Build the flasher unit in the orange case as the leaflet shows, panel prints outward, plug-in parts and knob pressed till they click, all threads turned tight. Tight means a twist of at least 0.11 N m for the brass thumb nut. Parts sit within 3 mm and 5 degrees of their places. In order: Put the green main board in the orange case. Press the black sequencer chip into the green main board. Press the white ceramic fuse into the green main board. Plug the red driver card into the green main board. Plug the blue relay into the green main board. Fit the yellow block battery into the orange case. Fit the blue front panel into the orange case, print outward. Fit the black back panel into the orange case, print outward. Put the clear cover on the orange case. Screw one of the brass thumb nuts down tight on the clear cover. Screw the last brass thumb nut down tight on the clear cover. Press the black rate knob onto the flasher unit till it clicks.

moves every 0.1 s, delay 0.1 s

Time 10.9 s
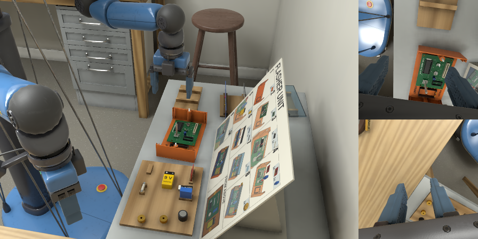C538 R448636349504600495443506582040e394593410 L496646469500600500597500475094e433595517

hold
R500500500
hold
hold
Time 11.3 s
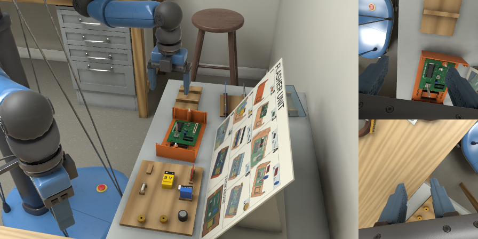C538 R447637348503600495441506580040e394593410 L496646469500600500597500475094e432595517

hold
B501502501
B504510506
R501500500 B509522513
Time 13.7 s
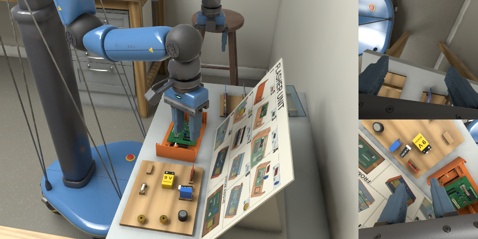C538 R507637407504600496426506567040e442593457 L529646536500600500600500495094e458595570

R500503497500496500500
R500507494500491501500
R500514488501483502500
R499520482501476502500
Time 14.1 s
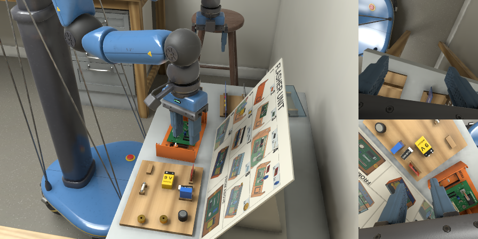C538 R507640404503600497416504555040e444593455 L529646536500600500600500495094e458595569

R498526478501472502500
R498529477501471502500
R498528481501476502500
R499523488501483501500
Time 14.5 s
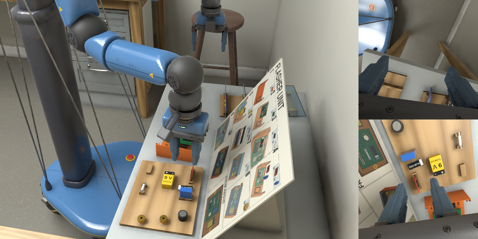C538 R506653394500600500402500517040e448591449 L529646535500600500600500495094e458595569

R500516494500491501500
R500510498
R500504500
hold
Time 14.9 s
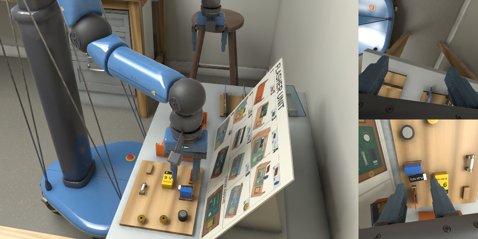C538 R506658393499600500400499509040e449590447 L529646536500600500600500495094e458595569

hold
hold
R500503500
R500508501
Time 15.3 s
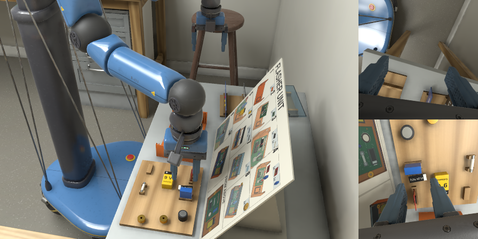C538 R506659393499600500400499510040e449590447 L529646535500600500600500495094e458595569

R500514501
R500519501
R500518500
R500515500
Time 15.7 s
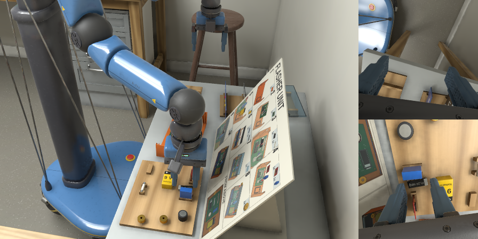C538 R506666393499600500400499510040e450589446 L529646536500600500600500495094e458595569

R500510500
R500506501
hold
R500500500
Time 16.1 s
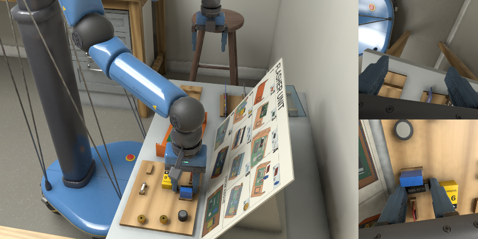C538 R506669393499600500400499510040e451589446 L529646536500600500600500495094e458595569

hold
hold
R500499500500500499460
hold
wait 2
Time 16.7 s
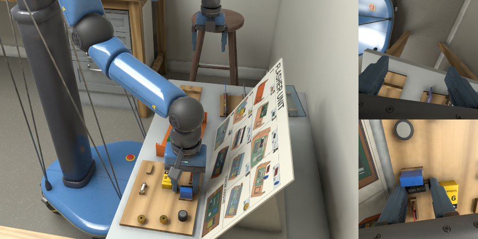C538 R507669393500600500400500510036e450589446 L529646535500600500600500495094e458595569

hold
hold
R500499500
R500496500
R500490500
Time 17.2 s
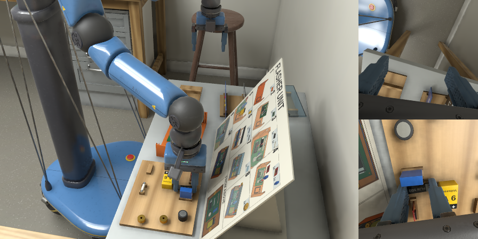C538 R507668393500600500400500510035e450589446 L529646535500600500600500495094e458595569

R499482500
R499475502500501501500
R499470506500504501500
R499471514500511500500
